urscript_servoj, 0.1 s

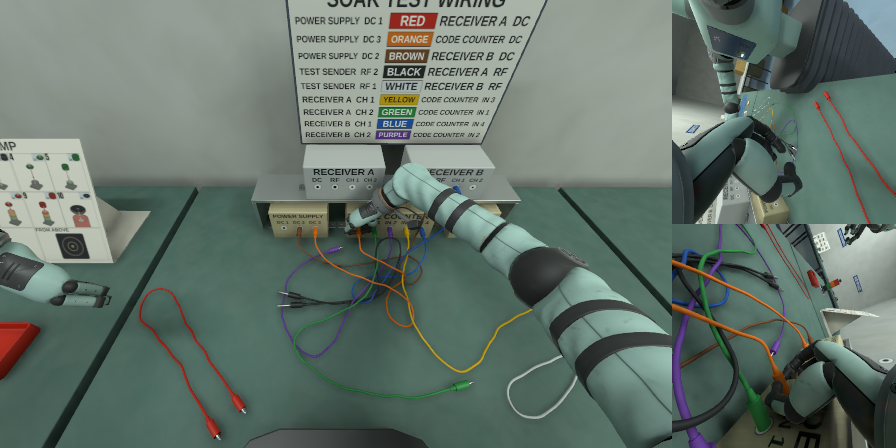R joints 67 29 -50 58 114 -75 -60, 599 -55 37, 26 6 -96, -23 97 0, 1, tips 19 29 90, 15 47 92, 5 38 53. L joints 49 121 -58 122 -43 68 38, 331 354 201, 33 -12 -94, 34 94 0, 8, tips 15 -25 90, 14 -55 92, 5 -36 62. Torso joints 229. Base. Head 0 39. Camera 147 2 554, 68 0 -73, 0 -100 0
servoj([1.1758, 0.5027, -0.8655, 1.0123, 1.9921, -1.3150, -1.0492]) # right
rq_move(251) # right
set_thumb([0.019, 0.029, 0.090]) # right
set_index([0.015, 0.047, 0.092]) # right
set_middle([0.005, 0.038, 0.053]) # right
servoj([0.8598, 2.1185, -1.0083, 2.1237, -0.7592, 1.1927, 0.6615]) # left
rq_move(229) # left
set_thumb([0.015, -0.025, 0.090]) # left
set_index([0.014, -0.055, 0.092]) # left
set_middle([0.005, -0.036, 0.062]) # left
set_torso([0.229])
set_base([0.000, 0.000, 0.0000])
set_head([0.0004, 0.6806])

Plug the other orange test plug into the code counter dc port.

servoj([1.1899, 0.4868, -0.8579, 0.9621, 2.0029, -1.3260, -1.0746]) # right
rq_move(255) # right
set_thumb([0.018, 0.048, 0.077]) # right
set_index([0.021, 0.028, 0.077]) # right
set_middle([0.005, 0.038, 0.052]) # right
servoj([0.8588, 2.1100, -1.0035, 2.1192, -0.7659, 1.1943, 0.6695]) # left
rq_move(228) # left
set_thumb([0.014, -0.025, 0.090]) # left
set_index([0.014, -0.054, 0.092]) # left
set_middle([0.005, -0.037, 0.062]) # left
set_base([0.000, 0.000, -0.0003])
